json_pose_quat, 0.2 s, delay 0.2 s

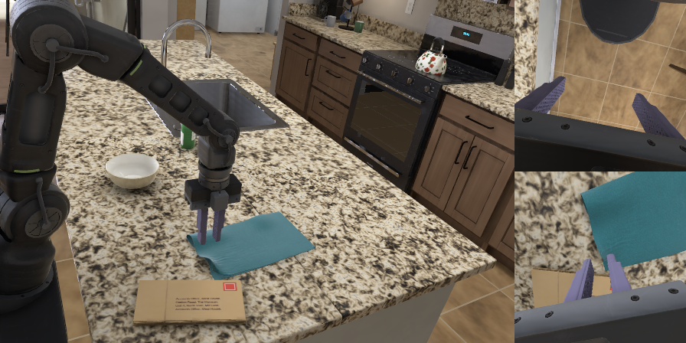R 44 -543 90, 0 0 -100, 0 -100 0, 24. L 386 -59 214, 0 0 -100, 0 100 0, 110. Camera -646 -221 697, 74 -46 -49, -46 -88 13
{"right": {"position": [0.044, -0.543, 0.090], "rotation": [0.001, 1.000, -0.002, 0.001], "gripper": 0.024}, "left": {"position": [0.386, -0.059, 0.214], "rotation": [0.001, 0.000, -1.000, -0.001], "gripper": 0.110}}

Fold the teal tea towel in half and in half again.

{"right": {"position": [0.058, -0.550, 0.085], "rotation": [0.001, 1.000, 0.004, 0.001], "gripper": 0.063}, "left": {"position": [0.386, -0.059, 0.215], "rotation": [0.000, 0.000, -1.000, 0.000]}}
